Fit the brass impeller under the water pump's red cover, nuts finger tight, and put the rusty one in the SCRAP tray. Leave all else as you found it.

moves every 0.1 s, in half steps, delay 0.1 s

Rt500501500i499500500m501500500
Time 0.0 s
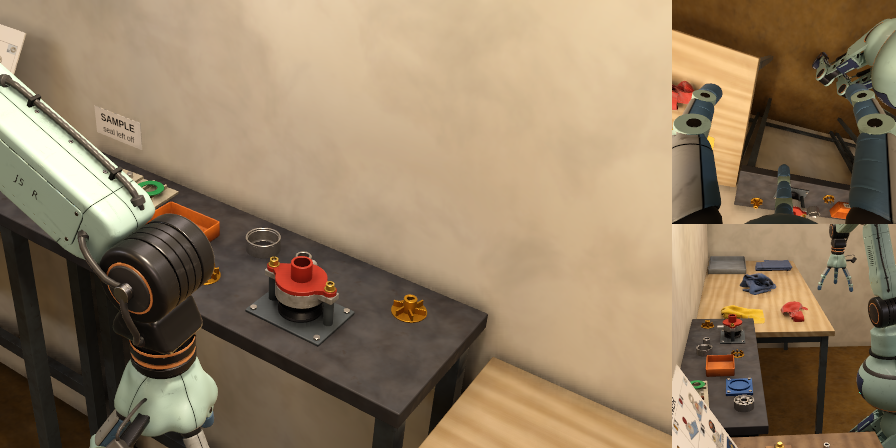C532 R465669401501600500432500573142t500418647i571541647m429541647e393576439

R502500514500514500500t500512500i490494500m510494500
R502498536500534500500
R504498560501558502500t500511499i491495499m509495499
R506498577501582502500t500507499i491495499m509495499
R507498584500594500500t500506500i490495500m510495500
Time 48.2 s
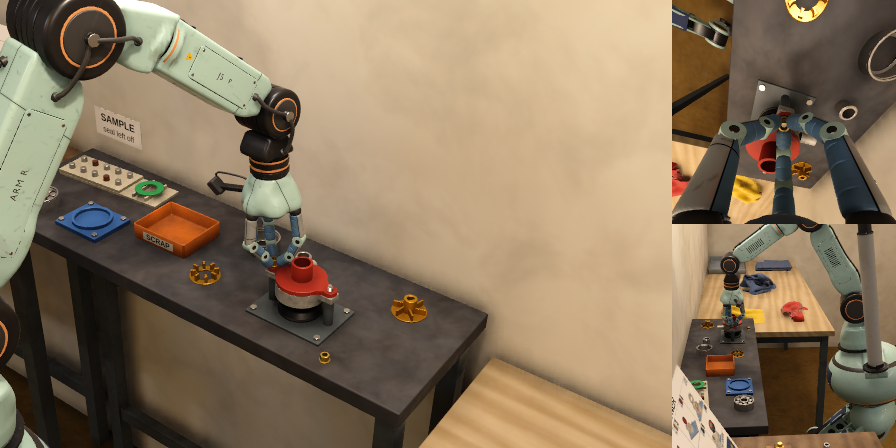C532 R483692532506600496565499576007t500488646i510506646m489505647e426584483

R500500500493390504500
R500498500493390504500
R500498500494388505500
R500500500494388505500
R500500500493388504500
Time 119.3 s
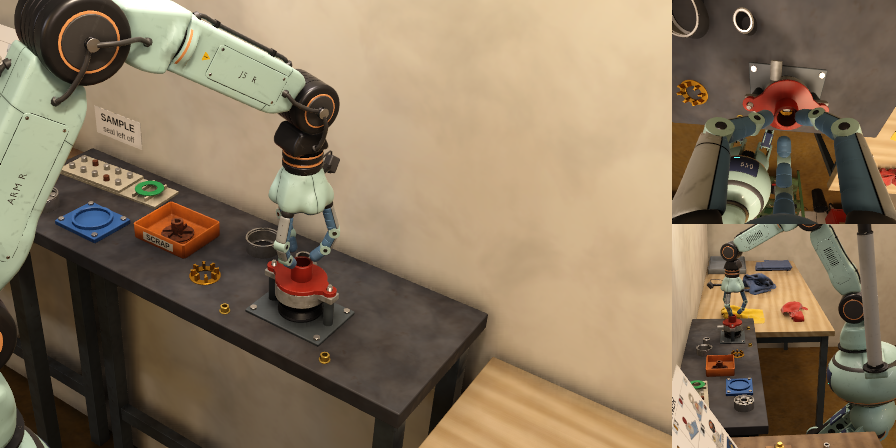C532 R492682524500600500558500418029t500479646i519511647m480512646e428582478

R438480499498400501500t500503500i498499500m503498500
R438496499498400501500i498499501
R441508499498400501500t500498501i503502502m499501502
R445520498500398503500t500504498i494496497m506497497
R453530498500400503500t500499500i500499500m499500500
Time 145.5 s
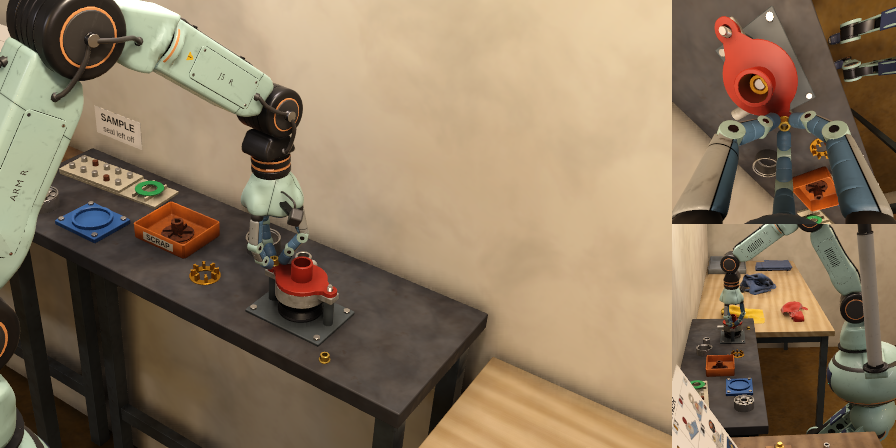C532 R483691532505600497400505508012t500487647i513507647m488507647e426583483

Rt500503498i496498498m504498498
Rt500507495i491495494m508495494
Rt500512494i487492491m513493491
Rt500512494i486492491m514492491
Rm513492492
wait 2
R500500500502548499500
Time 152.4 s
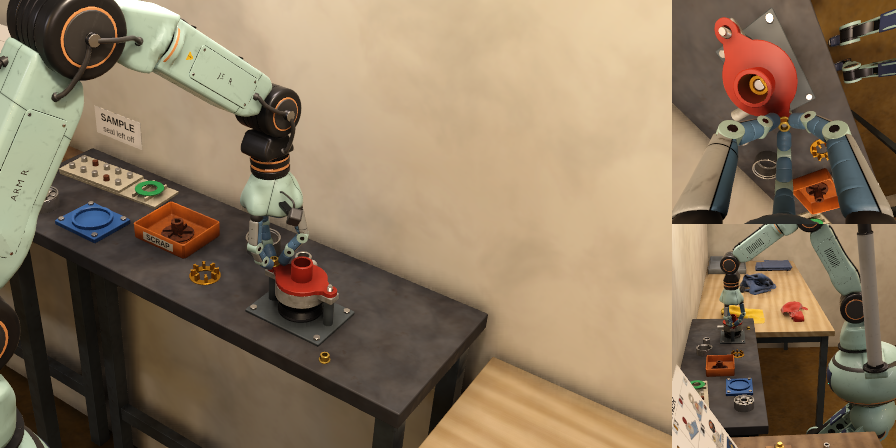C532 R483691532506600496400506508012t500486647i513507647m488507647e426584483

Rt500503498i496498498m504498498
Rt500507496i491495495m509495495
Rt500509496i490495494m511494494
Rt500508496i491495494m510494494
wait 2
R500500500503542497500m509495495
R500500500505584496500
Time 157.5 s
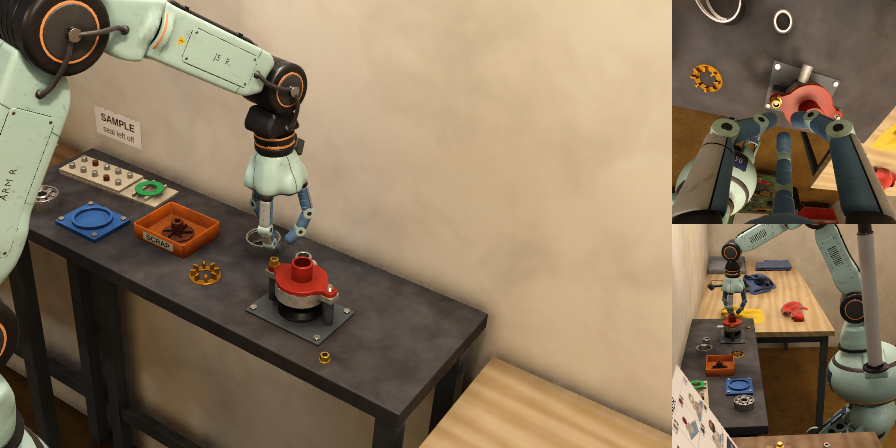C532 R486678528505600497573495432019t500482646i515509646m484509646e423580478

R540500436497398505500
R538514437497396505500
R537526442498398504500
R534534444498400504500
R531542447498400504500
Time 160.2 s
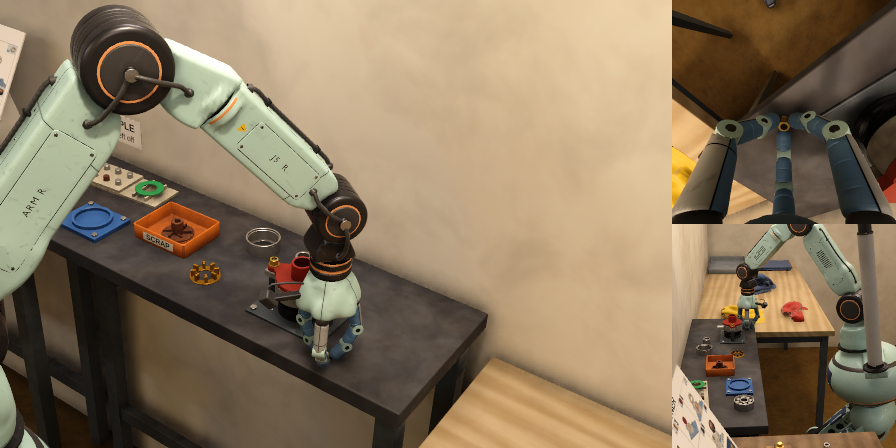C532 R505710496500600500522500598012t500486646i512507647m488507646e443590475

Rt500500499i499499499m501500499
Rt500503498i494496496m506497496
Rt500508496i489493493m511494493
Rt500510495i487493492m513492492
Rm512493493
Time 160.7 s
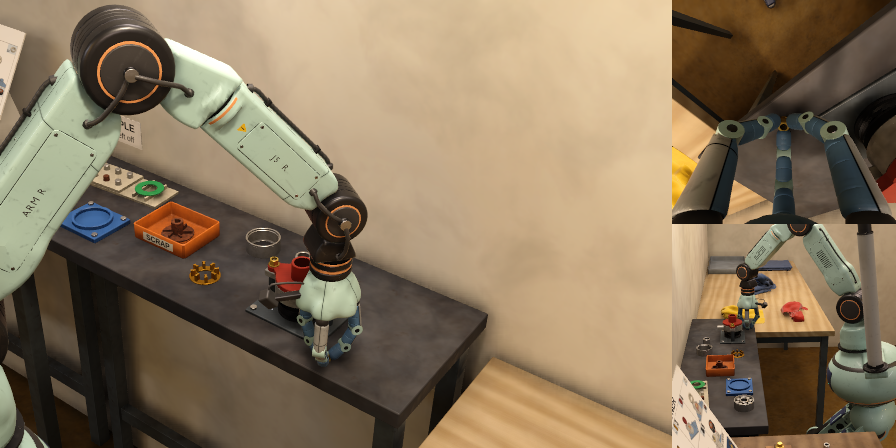C532 R505710496500600500522500598009t500487646i511506646m489506646e443590475

hold
hold
R500476500500482500500i488493493
R500450503501460502500
R499434508501434502500
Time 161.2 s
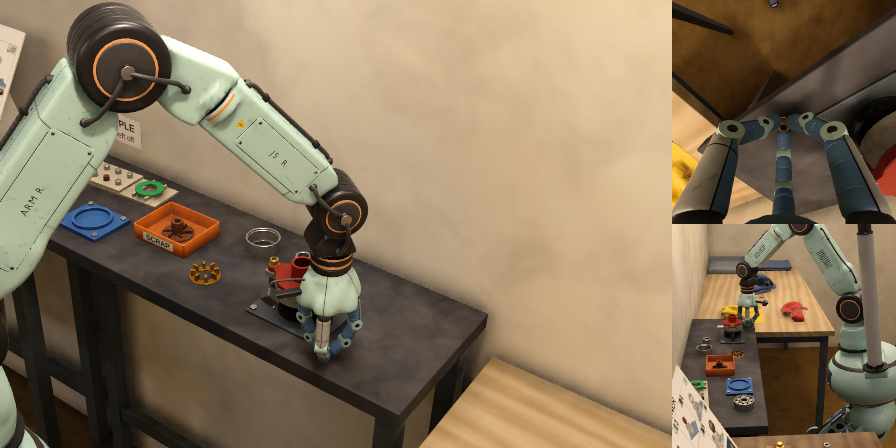C532 R505706496500600500512500599008t500488646i510506646m489506646e442589475

R502428517500412500500
R503428524500400500500
R502434533500398500500
R501446541500400500500
R502456551501398502500
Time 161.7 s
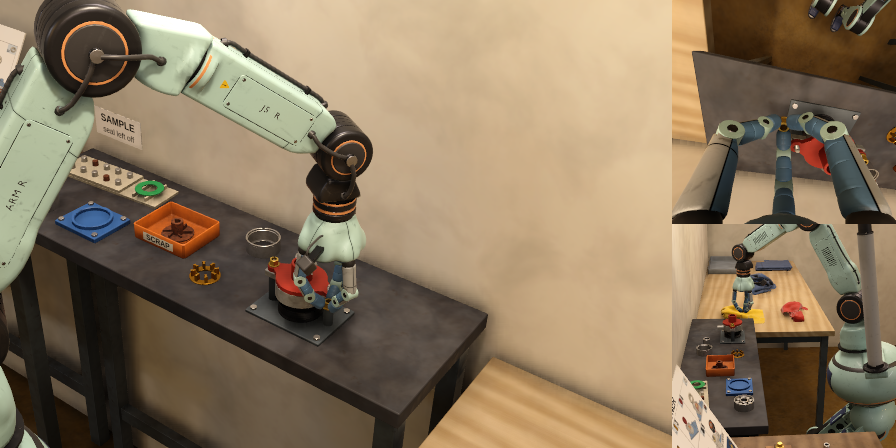C532 R505687503500600500433500574008t500488646i510506646m489506646e434584474

R503480561500398503500
R504508563500406500500
R503530543500430500500
R500538516500462500500
R500530503503484500500
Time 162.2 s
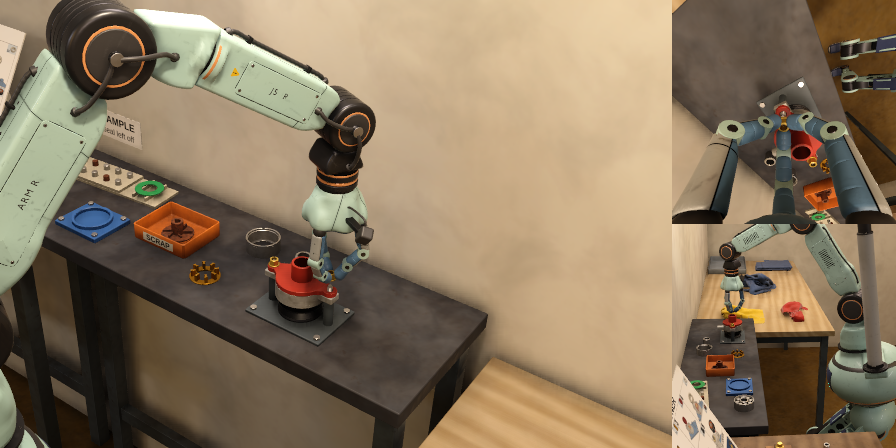C532 R506687516500600499400500503008t500488646i510506646m489506646e436587479

R500518500
R500508500500500500500
R500502500
hold
hold
R500500500500546500500
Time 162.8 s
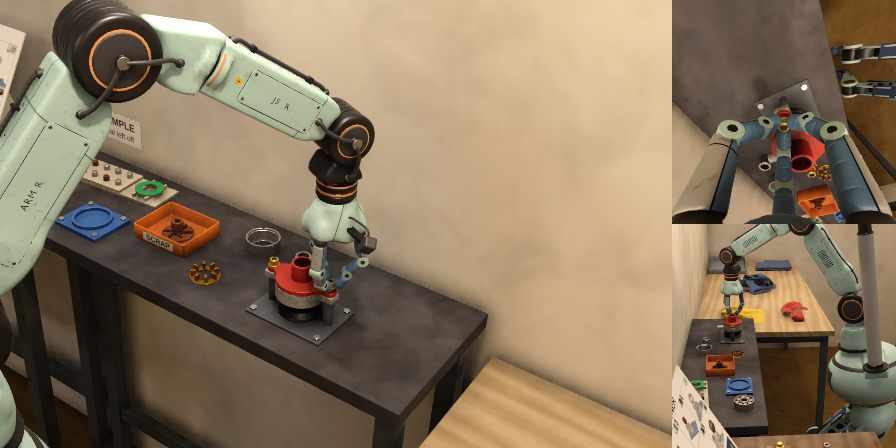C532 R506691516500600500400500499008t500488646i510506646m489506646e438588480

R500500500500592500500
R500500500499606498500
R500500500499606498500
R498500501500608500500
R498500501500608500500
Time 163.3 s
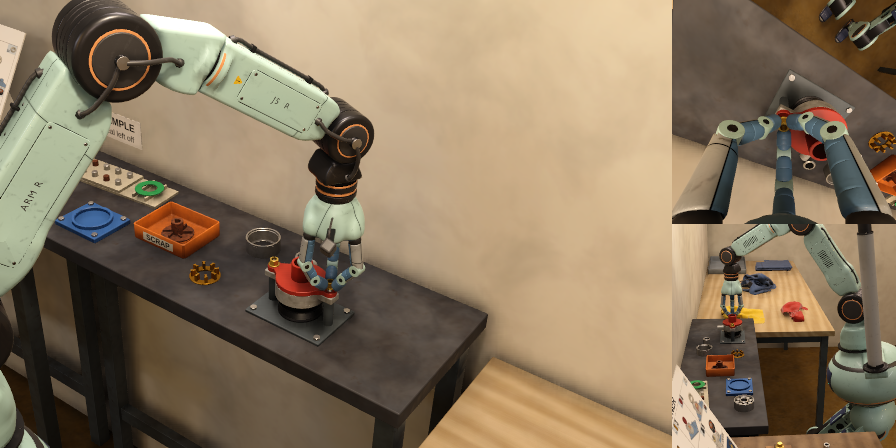C532 R506691516500600500425500567008t500488646i510506646m490506646e438588480

R500500500500606500500
R500500500500606500500
R500500500499608498500
R498502501499608498500
R498502501500606500500
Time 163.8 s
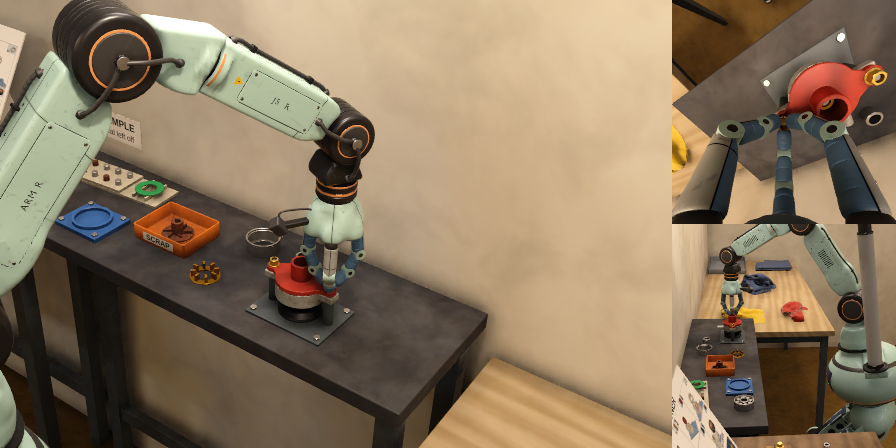C532 R506691516500600500519500598008t500488646i510505646m490506646e438588480

R500500500500608500500
R501500502500606500500
R501500502499606498500
R500500500499608498500
R500500500502606499500
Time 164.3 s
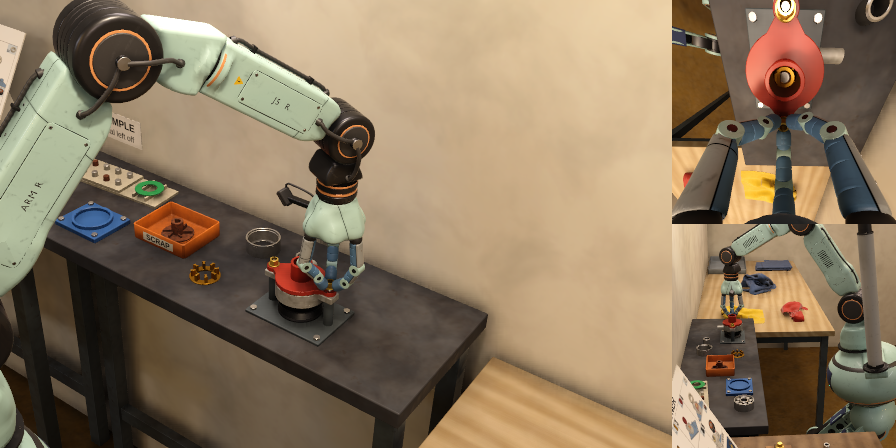C532 R506691517500600500594500535008t500488646i510505646m490506646e438588480

R500500500502608499500
R500500500500608500500
R501500502500608500500
R501500502499606498500
R500500500499608498500
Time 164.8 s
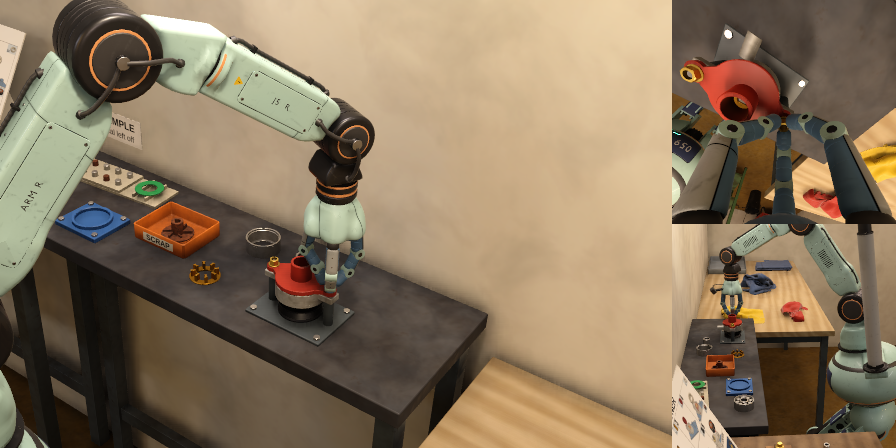C532 R506691516500600500579500439008t500488646i510505646m489506646e438588480

R500500500500608500500i488494493m511492493
R500500500500606500500
R500500500499608498500
R500500500499606498500
R500500500500600500500t500507496i491496495m509494495
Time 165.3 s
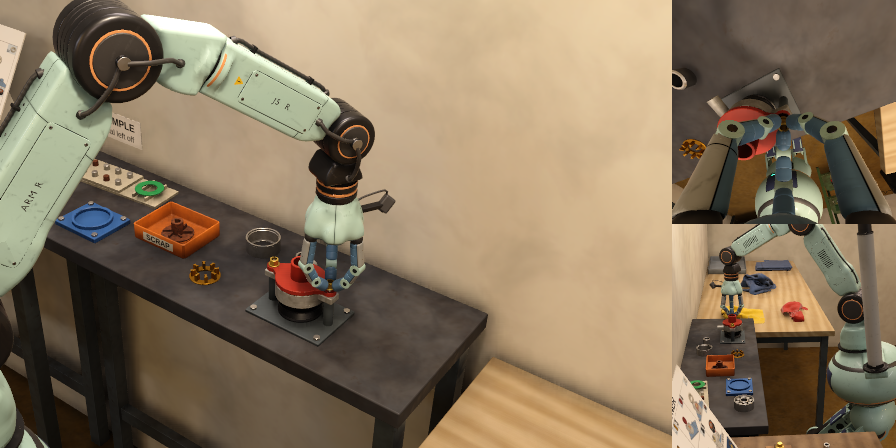C532 R506691516500600500489500401008t500488646i510506646m489505646e438588480

R500500500500564500500t500502499i497498499m503498499
Rt500499500i501500500m499501500
Rt500497500i503501500m497502500
R500502500500500500500t500497500
Ri502501500
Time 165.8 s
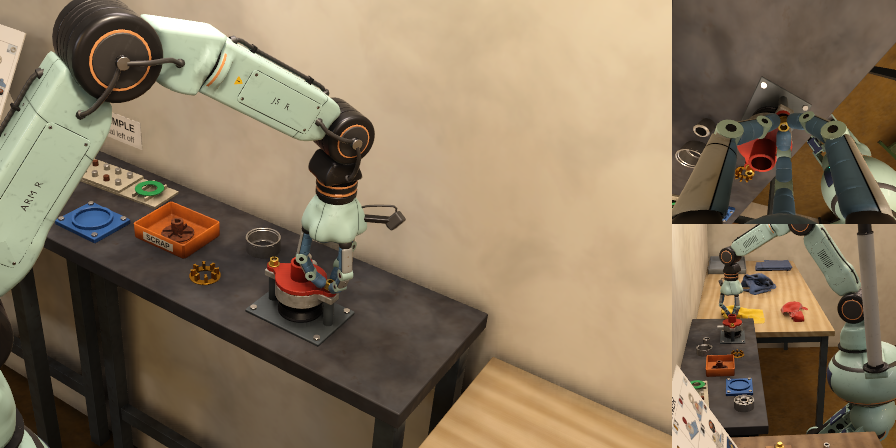C532 R506691516500600500444500417012t500486646i512506646m488507646e438588480

R500498500500498500500i502502500
R500486500500482500500t500499500i502502500m499501500
R500478500500462500500m498501500
R498484501500428500500t500499501
R500494500500398500500t500499501
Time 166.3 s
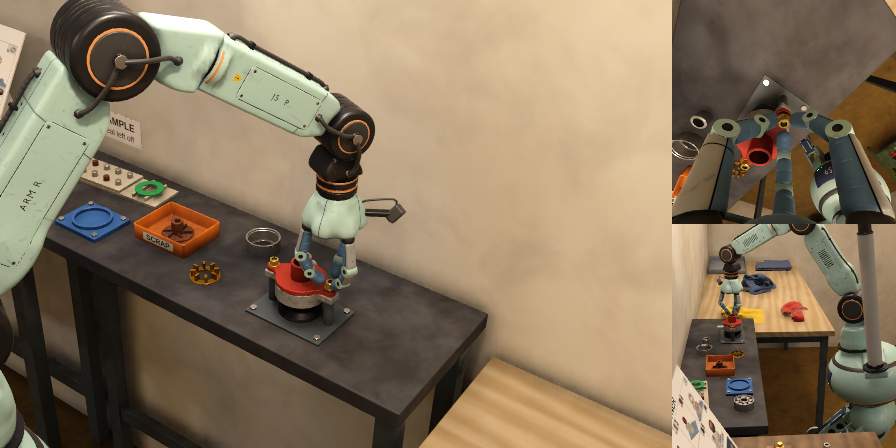C532 R506688516500600500456500410017t500483646i514508646m486508646e437588479

R501500502501384502500i501500501
R500500500501384502500
R500500500500384500500
R500500500500382500500
R500500500500382500500
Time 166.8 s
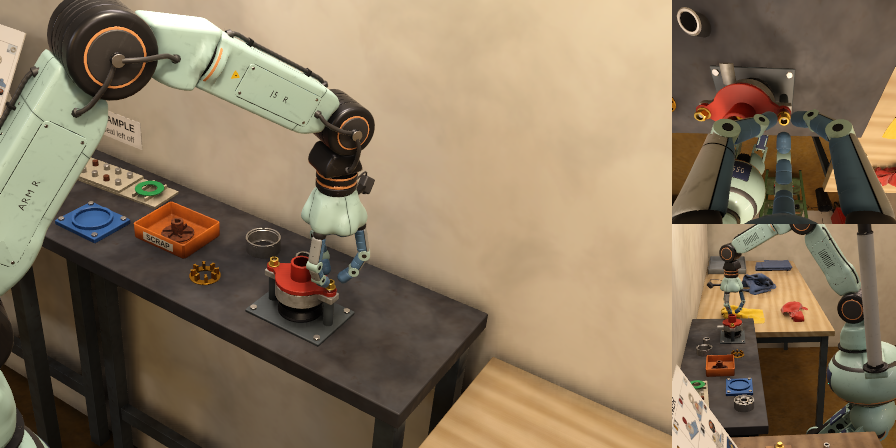C532 R506687516500600500556500417020t500482647i516509647m484509646e437587479

R500500500501384502500
R500500500500382503500
R500502500500382500500
R500500500500382500500
R500500500500382500500
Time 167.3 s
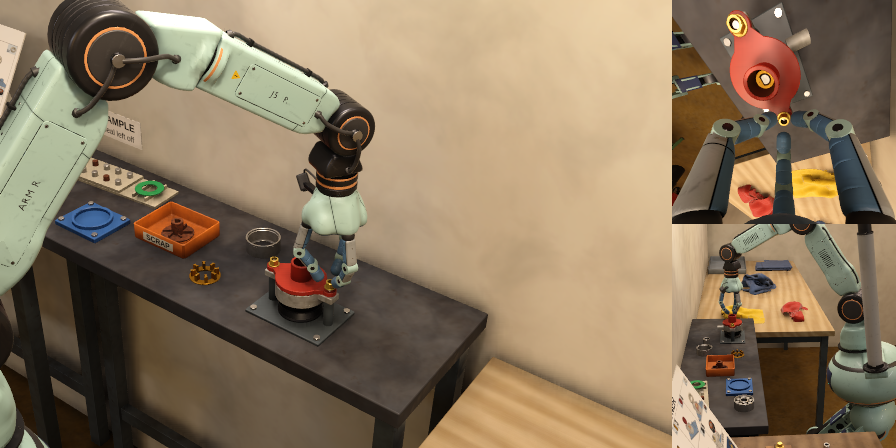C532 R506688517500600500599500515020t500482647i516509647m484509646e437587479

R500500500500384500500
R500500500498382501500
R500500500498382501500
R500500500501382502500
R500500500501384502500
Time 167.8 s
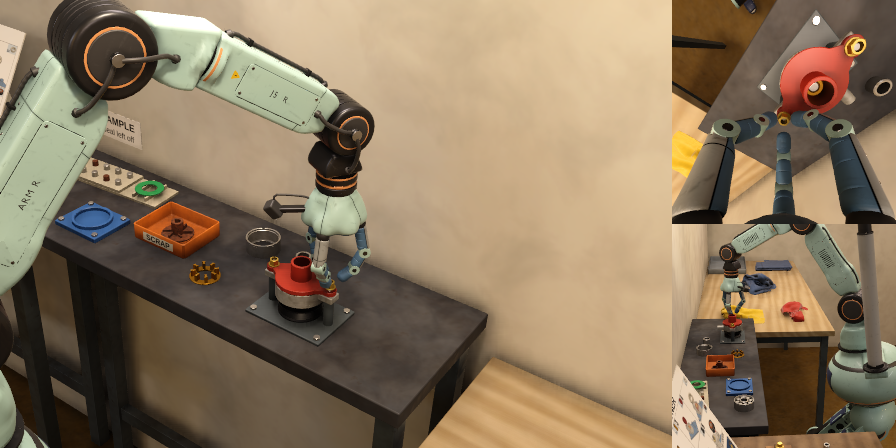C532 R506688516500600500529500596020t500482647i516509647m484509646e437587479

R500500500500382500500
R500500500500380500500
R500500500500382500500
R500500500500382500500
R500502500500388500500
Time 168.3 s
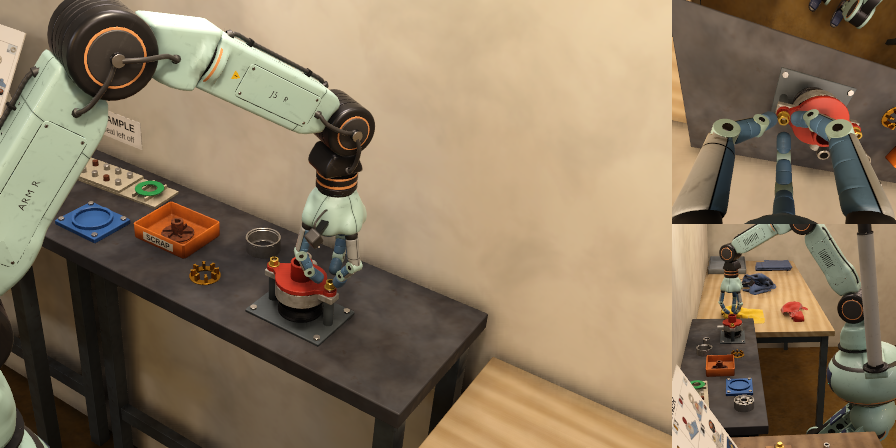C532 R506688516500600500427500568020t500482647i516509647m484509646e437587479

R500512500500414500500
R500520500500448500500t500505500i495497500m503498501
R500514500500476500500
R500504500500492500500t500505500i495497499m504498500
Rt500505500i494497500m505497500
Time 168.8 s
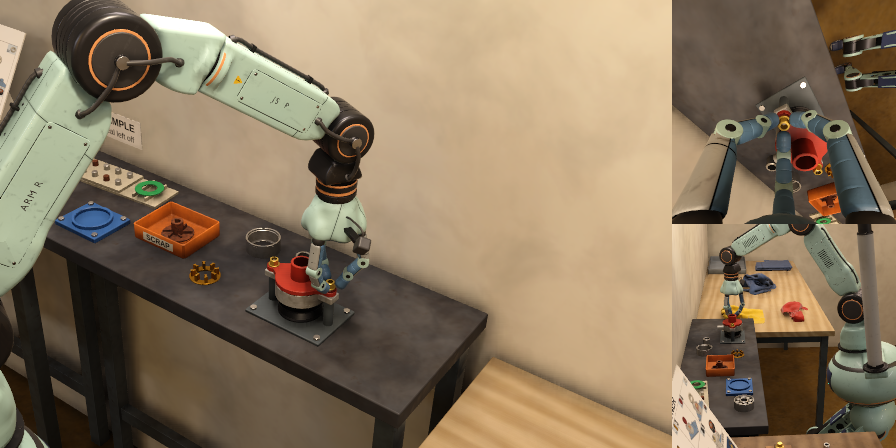C532 R506690516500600500400500508014t500486647i513507647m486508647e438588480

Rt500500499i499500500m505497500
Rt500500499i499500499m503499500
R500502500t500506497i493496495m506497496
Rt500510496i488493493m509495494
Rm509495494
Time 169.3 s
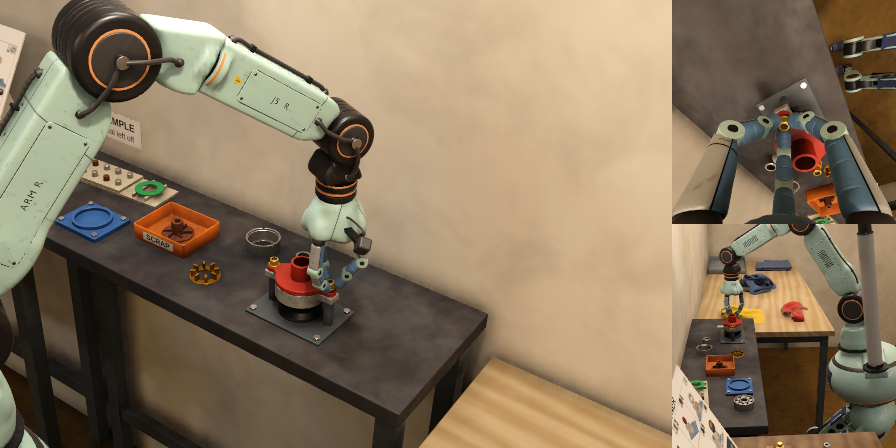C532 R506691516500600500400500507009t500487646i511506647m489506647e438588480

hold
hold
R500500500500548500500
R500500500500598500500
R500500500500612500500m510494494
R500500500500614500500t500510496i487492493m511493493
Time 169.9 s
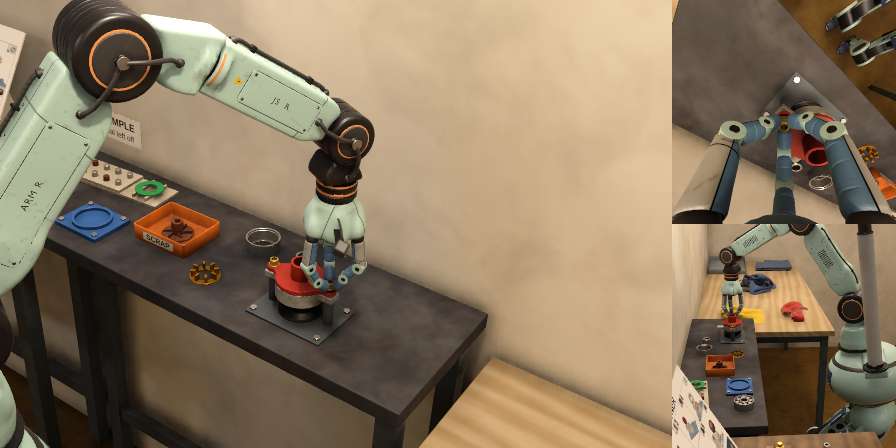C532 R506691516500600500414500551008t500488646i511506647m490506646e438588480

R500500500500616500500t500511495i486492492m512492492
R500500500500616500500i485491491m513492492
R500500500500614500500t500511494i485492491
R500500500500614500500
R500500500500616500500
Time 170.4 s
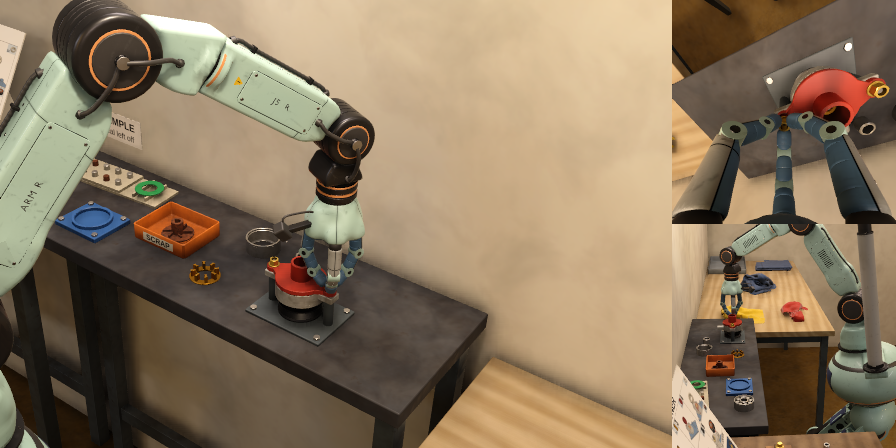C532 R506691516500600500506500600008t500489647i511505647m490506646e438588480

R498500501498616501500t500509496i487493493m510492494
R498500501498616501500t500510495i486492492m512492493
R501500502500614500500t500511495i485492492m513491492
R500500500500612500500t500511494
R500500500500616500500m513492492
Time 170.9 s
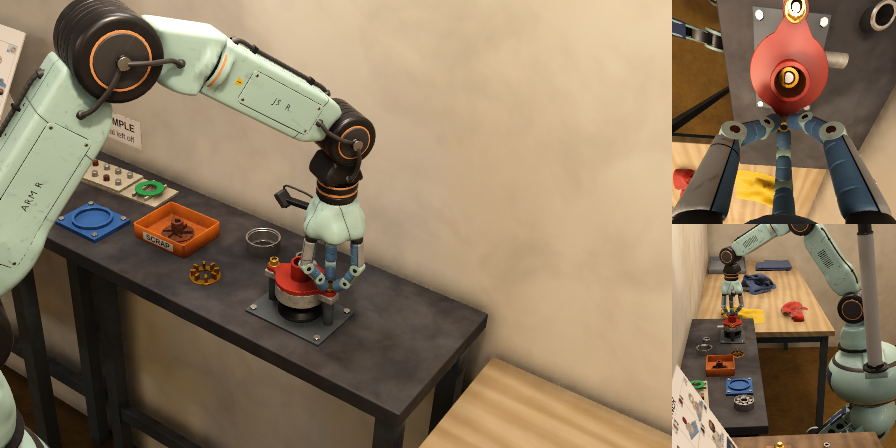C532 R506691516499600501591500541008t500488647i510506647m489506646e438588480

R500500500498614501500
R500500500498616501500
R500500500498614501500
R500500500498614501500
R500500500498616501500
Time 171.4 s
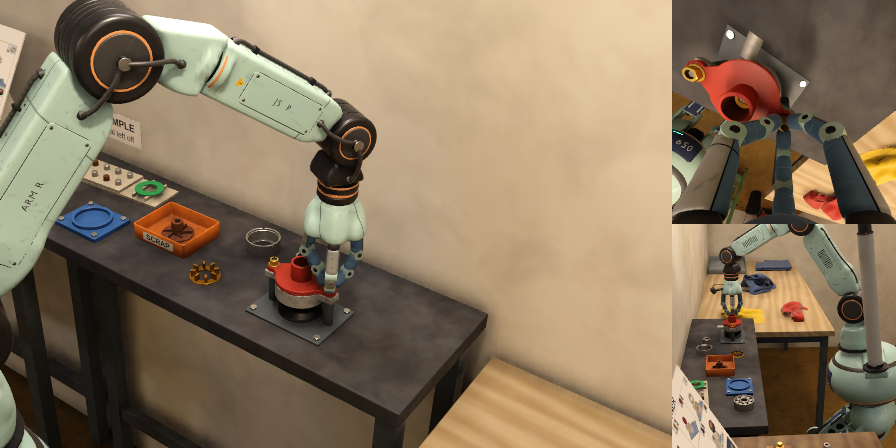C532 R506691516498600501578502438008t500488646i510506647m489506646e438588480

R500500500497614500500
R500500500497614500500
R500500500498614501500i486491491
R500500500498614501500
R500500500498606501500t500508496i489493494m510494494
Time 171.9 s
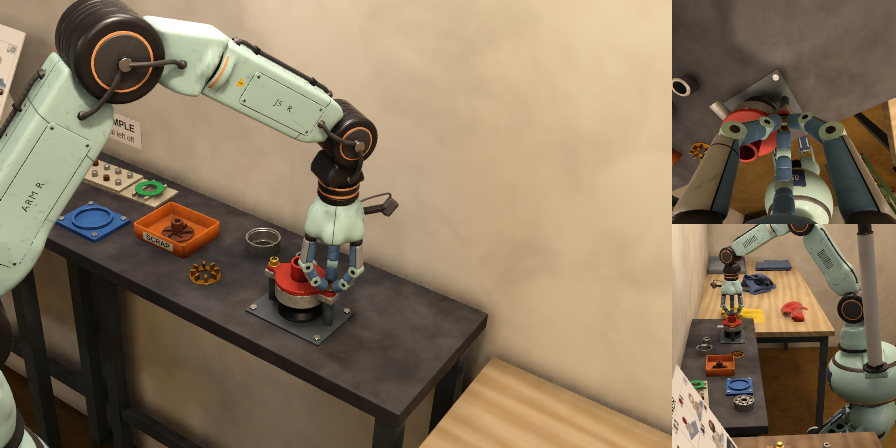C532 R506691516498600501481501402008t500488646i510506647m489506646e439589480

R500500500498566501500t500503499i496498498m504498498
R500500500498522501500t500499500i501501500m499500500
Rt500497500i503502500m497501500
Rt500495500i504503500m496502500
Rt500495500i505503500m495503500
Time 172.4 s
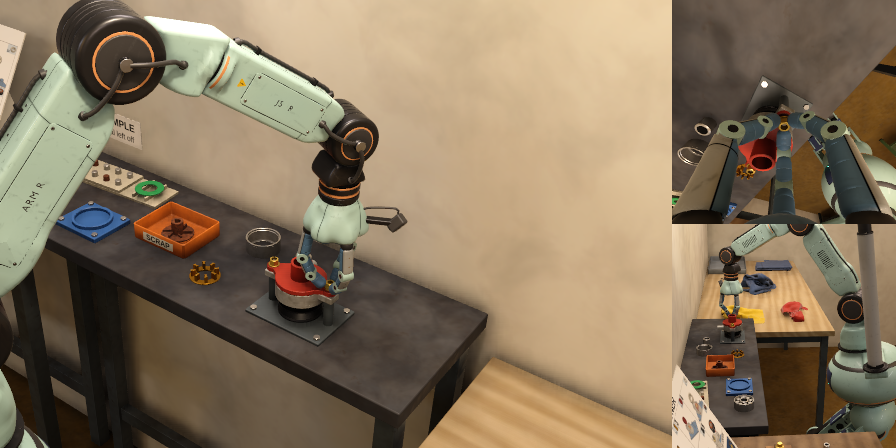C532 R506691516497600501444499417013t500486647i513507647m487507647e439589480

Ri503502500m497502500
Rt500499500m499501500
R500498500500498500500
R500488500502484499500
R500480500502462499500
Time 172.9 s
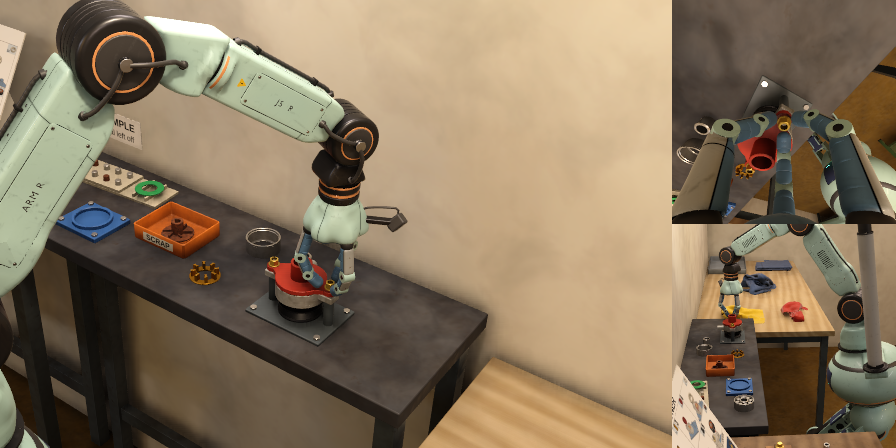C532 R506690516498600501446500416020t500482647i516509647m484509647e439589480

R500484500502428499500
R500494500502398499500
R500500500503386500500
R500500500503384500500
R500500500503384500500
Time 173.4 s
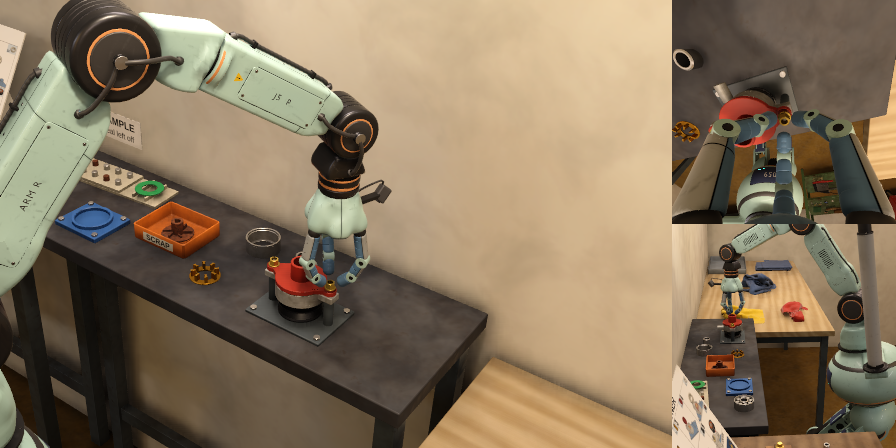C532 R506688516498600501526502403020t500482647i516509647m484509647e438588479

R500500500504382499500
R500500500504380499500
R500500500502382499500
R500500500502382499500
R500500500503382500500
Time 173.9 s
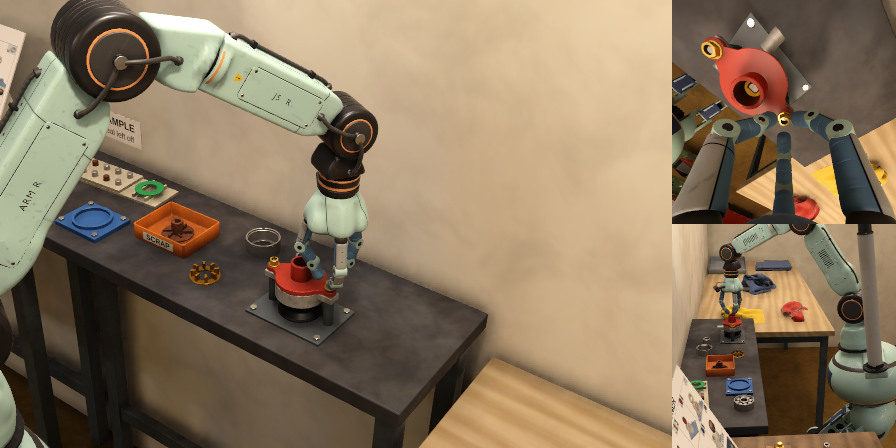C532 R506688516498600501598502481020t500482647i516509647m484509647e438588479

R500500500503382500500
R500500500504382499500
R500500500504384499500
R500500500502382499500
R500500500502382499500
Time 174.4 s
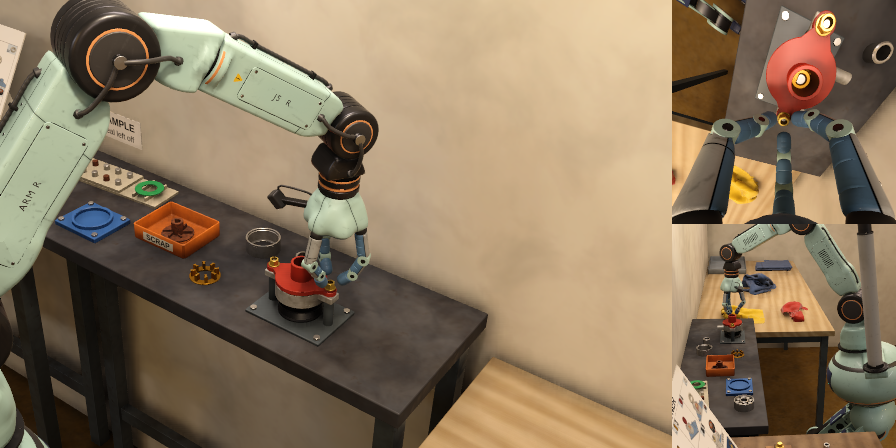C532 R506688516498600502560500580020t500482647i516509647m484509647e438588479

R500500500503382500500
R500500500503382500500
R500500500503382497500
R500500500503384497500
R500500500503384500500
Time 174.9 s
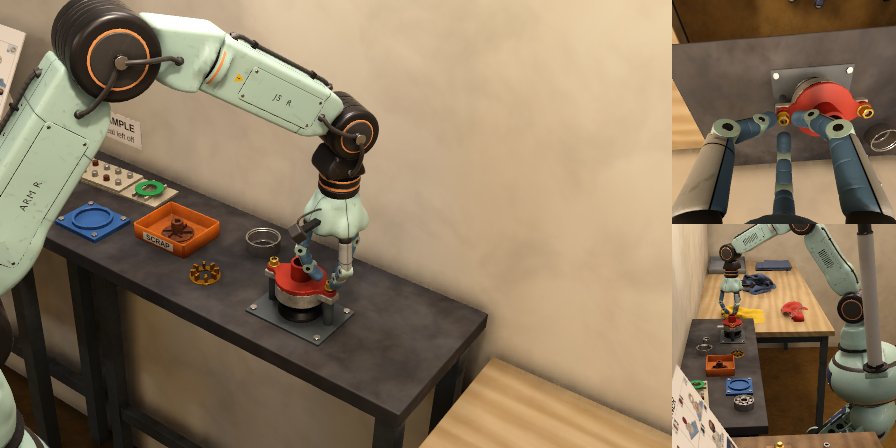C532 R506688516498600502453498588020t500482647i516509647m484509647e438588479

R500500500503384500500
R500502500503388497500
R500512500502414499500
R500520500500446500500t500506500i495497500m504498500
R501514502502474499500
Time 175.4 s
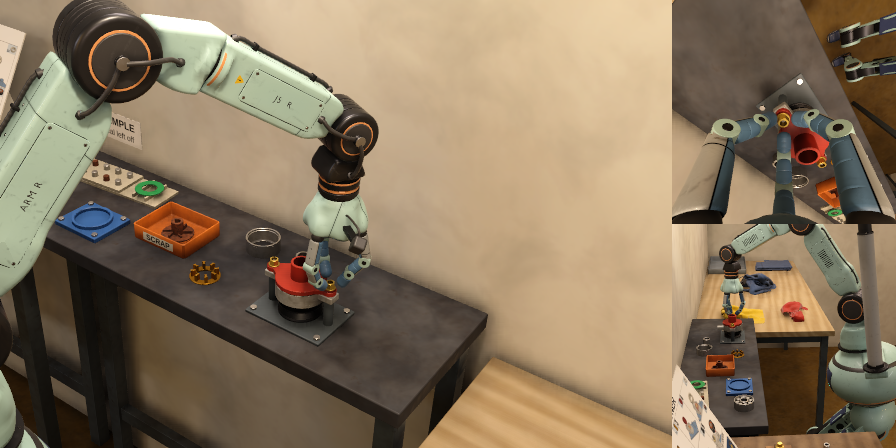C532 R506690516497600501401497514020t500482647i516509647m484509647e438588479

R500506500t500506500i494497500m505498500
R499500498500500500500t500506500i494497499m505497500
Rt500501499i499499499m505497500
Rt500504498i496497497m503498498
Rt500508496i490494495m508495495
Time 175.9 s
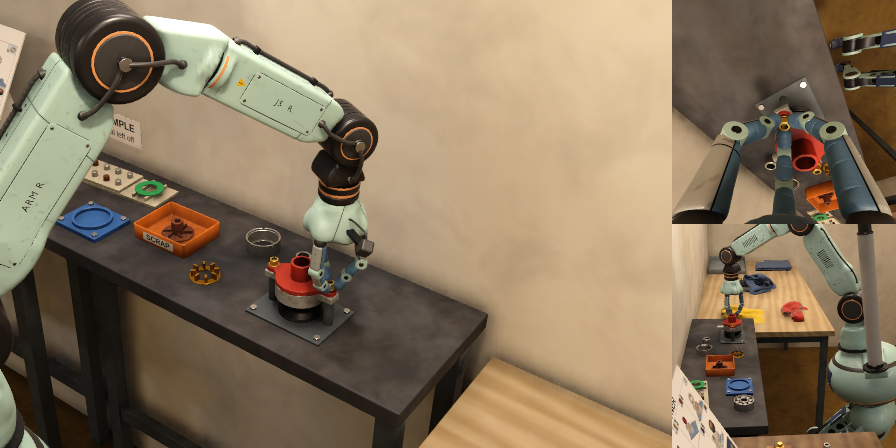C532 R506691516498600501400498507010t500487648i512507648m489507648e439589480

Rt500510495i488493493m509494493
Ri488494494
Ri489494494
Rm509495495
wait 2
R500500500498548501500
R500500500498598501500
R500500500498614501500
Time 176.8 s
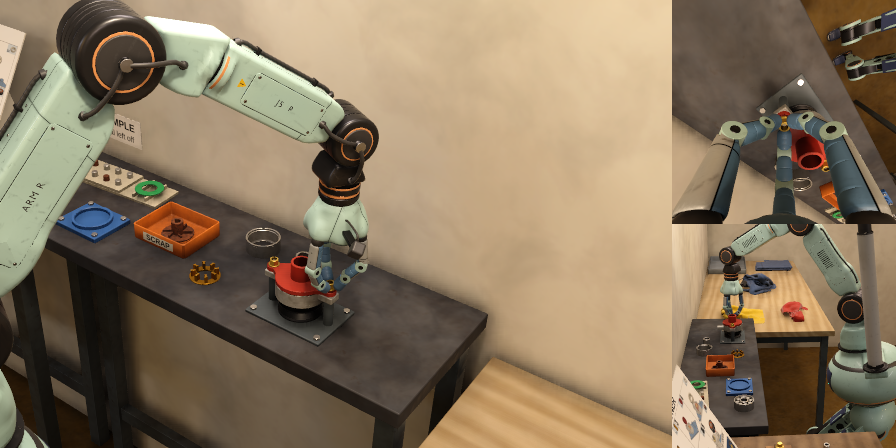C532 R506691516498600501405497532008t500488647i511506647m490506646e439589480

R500500500497614503500t500510495i487492493m511493494
R498500501497616503500t500511495i486492492m512492493
R498500501497616503500t500512494i485491491m513492492
R500500500497614503500i485492491
R500500500497614503500
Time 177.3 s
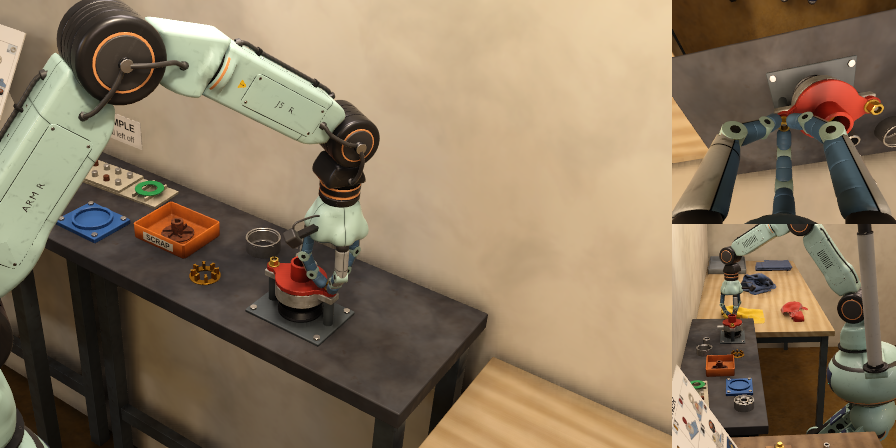C532 R506691516497600502484497599008t500488647i511506647m490506646e439589480

R500500500496616501500
R500500500496614501500
R500500500497614503500
R500500500497616503500
R500500500497616503500
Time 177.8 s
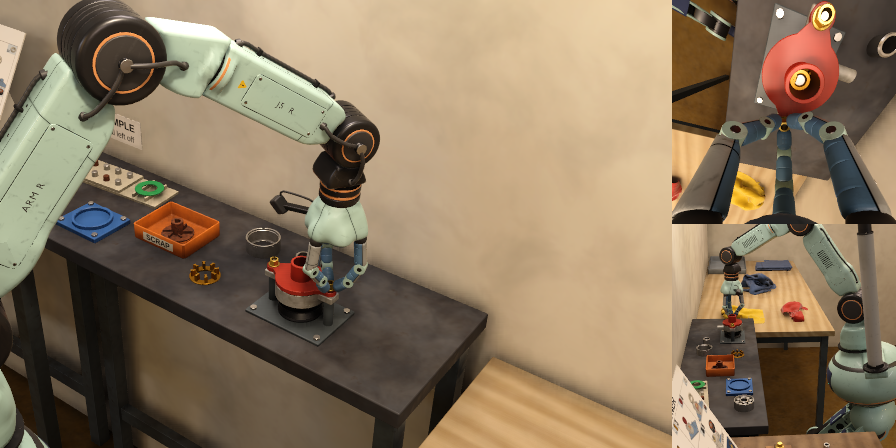C532 R506691516497600502580501560008t500488647i511506647m490506646e439589479

R500500500497614503500
R501500502497614503500
R501500502495614504500
R500500500494614502500
R500500500494614502500
